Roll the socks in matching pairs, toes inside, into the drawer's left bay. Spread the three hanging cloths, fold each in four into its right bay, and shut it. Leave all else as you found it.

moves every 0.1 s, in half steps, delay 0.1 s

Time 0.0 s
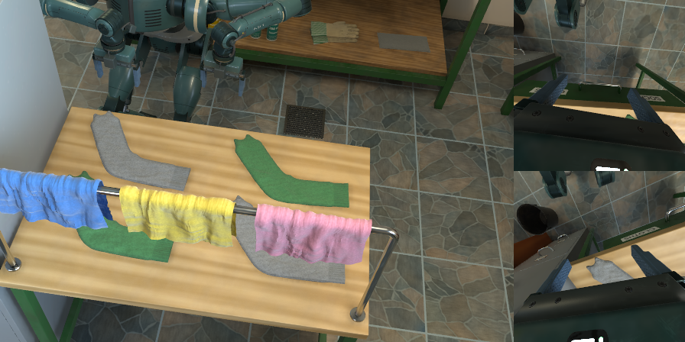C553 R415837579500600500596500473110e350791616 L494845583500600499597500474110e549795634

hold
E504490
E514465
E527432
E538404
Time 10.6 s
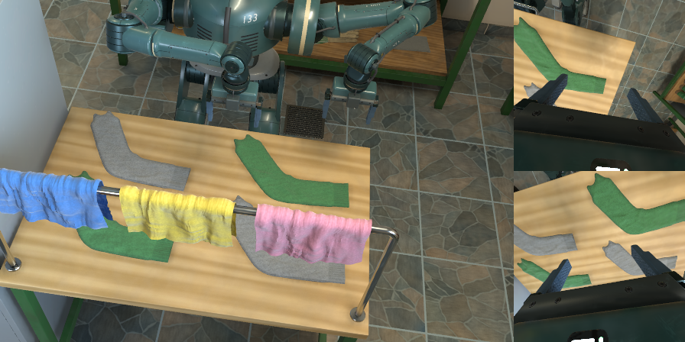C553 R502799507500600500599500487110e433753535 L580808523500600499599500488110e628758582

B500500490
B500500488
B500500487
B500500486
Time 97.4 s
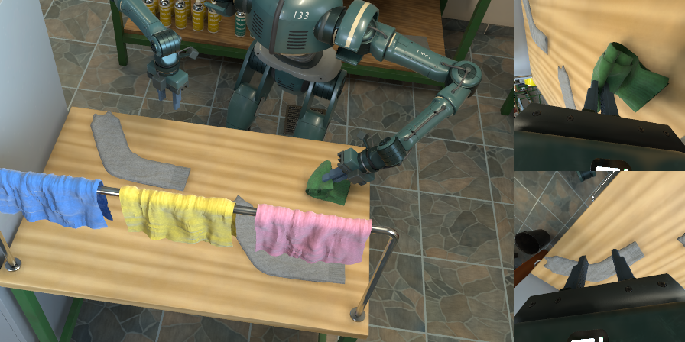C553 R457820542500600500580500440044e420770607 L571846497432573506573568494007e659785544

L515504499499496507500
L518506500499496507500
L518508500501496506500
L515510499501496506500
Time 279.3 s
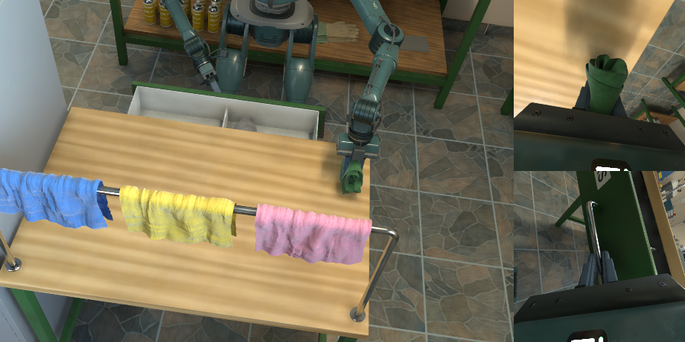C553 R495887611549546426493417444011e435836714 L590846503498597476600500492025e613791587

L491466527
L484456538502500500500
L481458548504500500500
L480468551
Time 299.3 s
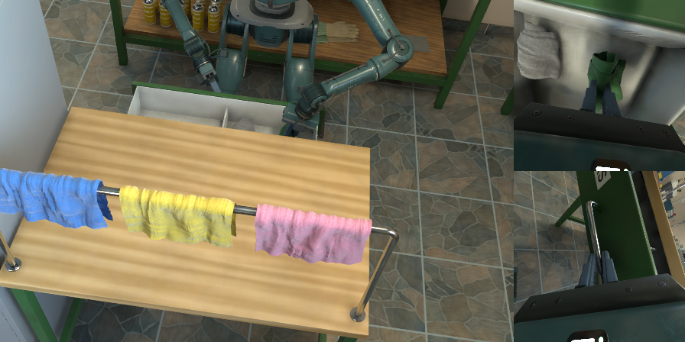C553 R495887611549546426493417444011e435836714 L552884569474596503596527488011e630814603

L516512498500500504500
L512508499
hold
hold
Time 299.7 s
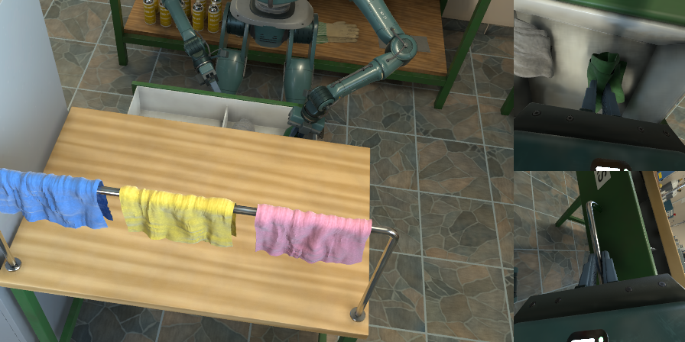C553 R495887611549546426493417444011e435836714 L556886569471596504595529489011e633814605

hold
hold
L498500500
L494498501
L490498501
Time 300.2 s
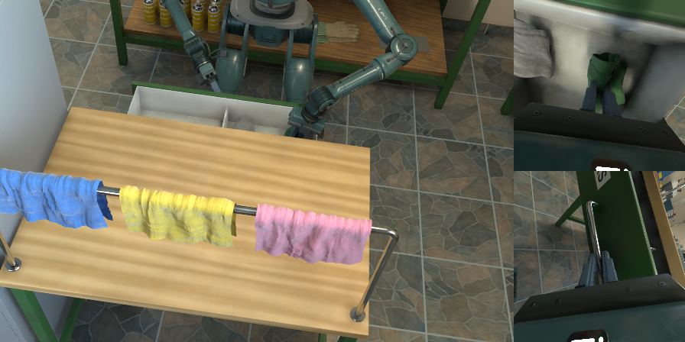C553 R495887611549546426493417444011e435836714 L555886569471596504595529489011e633814605

L488496501
L488496501500500502500
L488496501
L488496501
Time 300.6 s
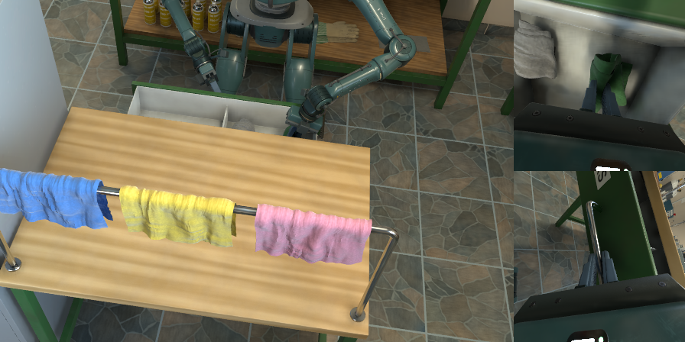C553 R495887611549546426493417444011e435836714 L553886569471596504595529489011e631814604

L488496501
L488498501500498502500
L488498501
L488498501
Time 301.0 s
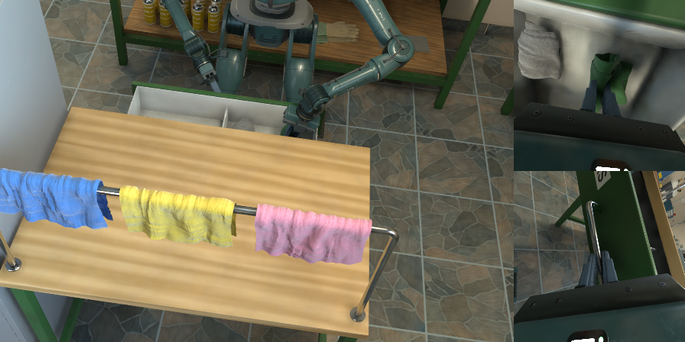C553 R495887611549546426493417444011e435836714 L551885569471595504595530489011e630815603

L488496501
L490498501
L490498501500500502500
L488498501
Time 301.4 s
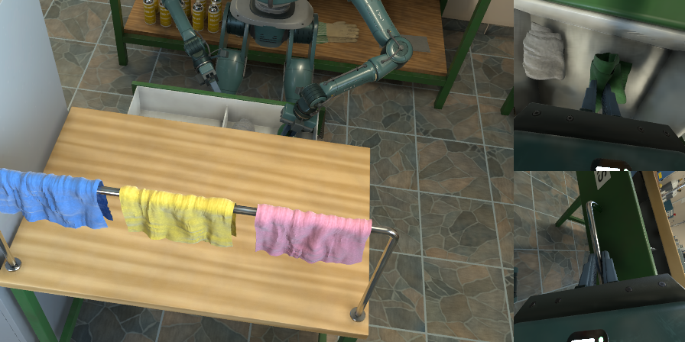C553 R495887611549546426493417444011e435836714 L548885569470595503595530489011e629815602

L486498502
L488498501
L488498501500500502500
L488500501
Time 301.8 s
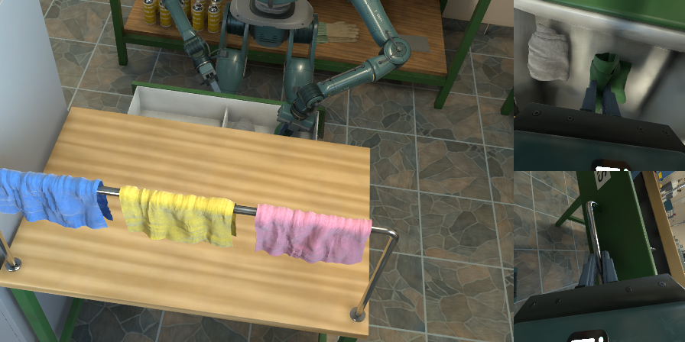C553 R495887611549546426493417444011e435836714 L546884570470595504595530489011e627816602

L488500501
L488500501500500502500
L488500501
L488500501500500504500
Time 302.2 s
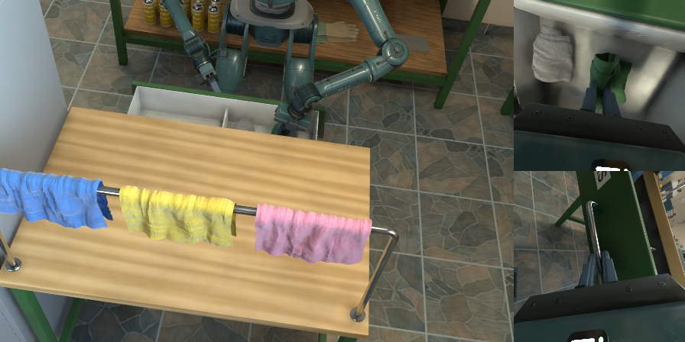C553 R495887611549546426493417444011e435836714 L543884570469595504594531489011e626816601

L488500501
L488500501
L486500502500500502500
L488500501
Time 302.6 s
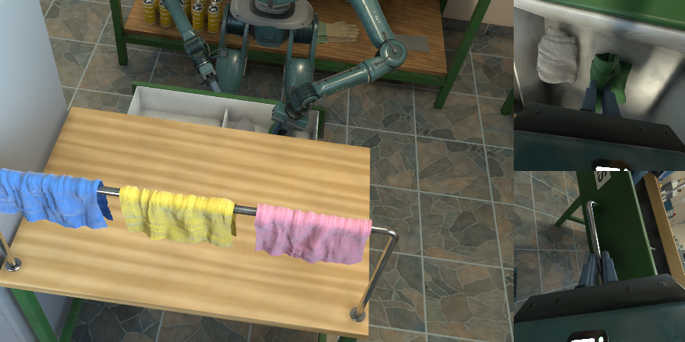C553 R495887611549546426493417444011e435836714 L541884570468595504594532490011e624817601

L488500501500500504500
L488500501
L486500502
L486500502500500502500
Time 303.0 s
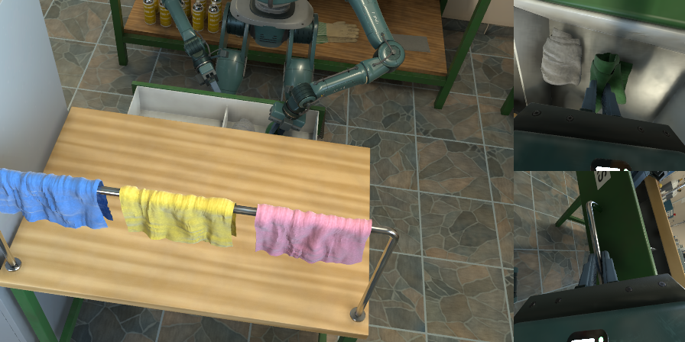C553 R495887611549546426493417444011e435836714 L538884571466594504593534490011e623818600

L488500501
L488500501500500504500
L488500501500500504500
L488500501500500504500
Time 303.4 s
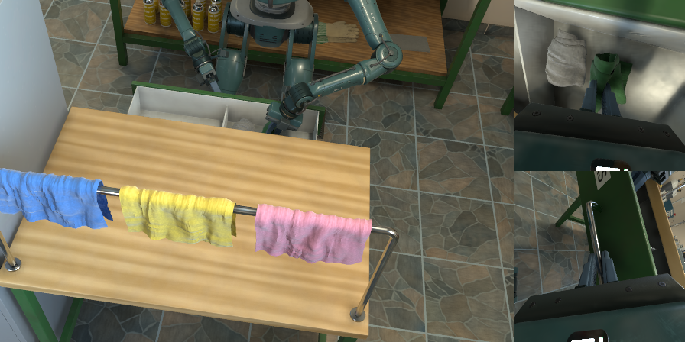C553 R495887611549546426493417444011e435836714 L535884571465594504593535490011e621818600

L488502501500500504500
L492502501501500506500
L500504500501500510500
L506504497501500510500
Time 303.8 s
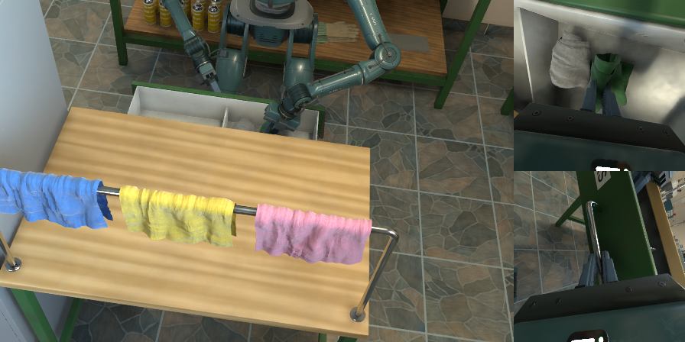C553 R495887611549546426493417444011e435836714 L533885571462592505592538490011e620819600

L508506499501500510500
L506506499501500510500e515498506
L506506499501500510500e513500507
L508506499501500508500
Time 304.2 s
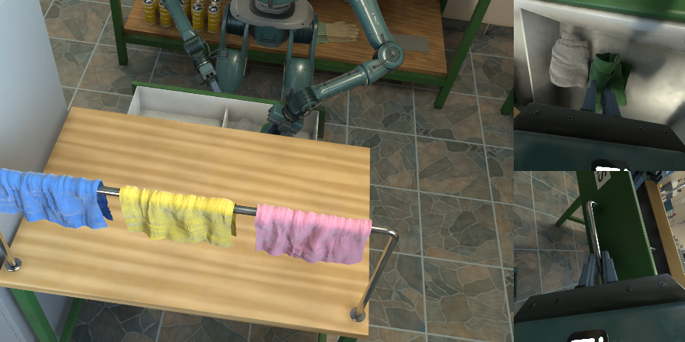C553 R495887611549546426493417444011e435836714 L535886571456590505589545490011e623820602

L508506501501500506500
L508506499501500506500
L508506499
L508506499500500504500
